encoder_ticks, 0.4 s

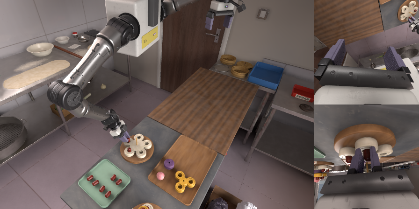R joints -18 71 -70 112 -45 -41 109, 115 -378 865, 49 9 -87, -18 98 0, 19. L joints 114 16 -86 96 -66 96 40, 449 -8 1462, 0 -2 -100, -68 -74 2, 94. Torso joints 572. Base. Camera 563 -977 1740, -30 71 -64, 91 41 3
1843,2854,1254,3325,1534,1586,3283,19,3342,2235,1067,3142,1298,3143,2499,94,572,0,0,2048

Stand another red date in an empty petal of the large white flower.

1843,2853,1254,3324,1536,1586,3282,28,3342,2235,1067,3143,1298,3143,2499,94,572,0,0,2048
